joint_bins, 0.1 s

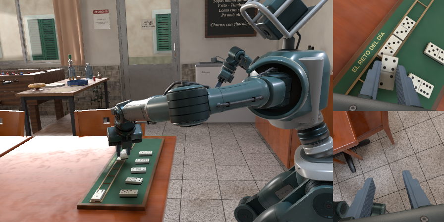R joints 36 70 -11 141 -101 99 43, 368 -275 946, 48 11 -87, 21 -98 0, 44. L joints 93 66 -105 98 -81 45 -18, 535 285 814, 39 -38 -84, -71 -70 -1, 24. Torso joints 278. Base. Camera -29 1059 1187, 43 -87 -23, -90 -44 -3

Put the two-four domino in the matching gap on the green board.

127 128 128 128 128 128 128 103 122 129 134 112 147 142 87 32 128 128 128 128
